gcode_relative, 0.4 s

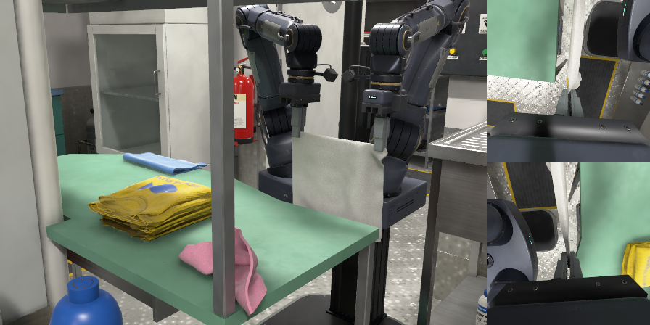R 347 82 1024, 6 0 -100, 100 1 6, 4. L 345 302 1024, 5 0 -100, -100 -1 -5, 4. Base. Camera 1337 794 1267, -72 -65 -26, -67 74 0

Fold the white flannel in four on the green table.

T1 G91 G1 X30.8 Y-0.1 Z-24.9 A-0.3 B-1.7 C0.1 S0.0
T2 G91 G1 X31.2 Y-1.0 Z-24.4 A-0.1 B-1.8 C-0.1 S0.0
